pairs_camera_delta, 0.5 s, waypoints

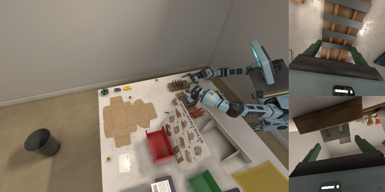R 442 -170 1494, -94 34 1, 25 71 -66, 110. L 454 91 1333, 3 65 76, 91 -33 24, 95. Base. Camera 1107, -3 -66 -75

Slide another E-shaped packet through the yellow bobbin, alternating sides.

R: position x=+0 y=+0 z=+0 | L: position x=+2 y=-12 z=-12 grip=-14
